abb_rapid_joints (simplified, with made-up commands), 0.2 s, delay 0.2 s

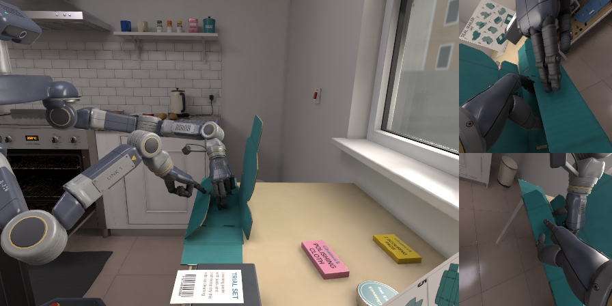R joints 25 56 -58 92 52 -82 1, 524 -41 856, -2 -3 -100, 69 72 -4, 50, tips 28 83 87, 27 145 95, 6 151 105, -9 38 58, -21 38 54. L joints 11 80 -76 38 102 -65 -69, 659 26 839, 17 1 -99, -9 100 -1, 71, tips 15 -4 125, 23 -90 126, 6 -89 125, -10 -40 66, -21 -39 60. Torso joints 475. Base. Camera 662 -822 1231, 3 96 -26, 100 -3 1
T_ROB_R: MoveAbsJ [25.5,56.5,-58.5,91.6,51.9,-81.9,1.0], v10, fine, tool0;
T_ROB_R: g_MoveTo 50.0;
T_ROB_R: Set_thumb [28.1,83.1,87.5];
T_ROB_R: Set_index [26.8,145.2,95.1];
T_ROB_R: Set_middle [5.6,151.0,105.3];
T_ROB_R: Set_ring [-9.5,38.0,58.3];
T_ROB_R: Set_little [-20.9,38.1,54.2];
T_ROB_L: MoveAbsJ [10.8,79.7,-75.8,37.7,102.5,-65.2,-69.3], v10, fine, tool0;
T_ROB_L: g_MoveTo 70.8;
T_ROB_L: Set_thumb [14.8,-4.1,124.5];
T_ROB_L: Set_index [23.3,-90.4,125.9];
T_ROB_L: Set_middle [6.1,-89.3,125.3];
T_ROB_L: Set_ring [-9.8,-40.2,66.4];
T_ROB_L: Set_little [-21.3,-39.3,59.6];
Set_torso [475.5];
Set_base [0.0,0.0,0.0];

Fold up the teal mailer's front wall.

T_ROB_R: MoveAbsJ [25.2,56.7,-58.7,90.9,51.9,-82.5,1.4], v20, fine, tool0;
T_ROB_R: g_MoveTo 52.7;
T_ROB_R: Set_index [26.9,145.4,95.2];
T_ROB_R: Set_middle [2.0,157.4,96.0];
T_ROB_R: Set_ring [-9.6,37.4,58.5];
T_ROB_R: Set_little [-20.3,37.6,54.5];
T_ROB_L: MoveAbsJ [10.1,79.5,-76.5,36.9,102.0,-65.7,-69.5], v30, fine, tool0;
T_ROB_L: g_MoveTo 70.5;
T_ROB_L: Set_thumb [14.9,-4.0,124.5];
T_ROB_L: Set_index [27.3,-89.4,125.9];
T_ROB_L: Set_middle [6.1,-89.9,125.3];
T_ROB_L: Set_ring [-9.8,-39.6,66.3];
T_ROB_L: Set_little [-21.1,-39.3,59.7];
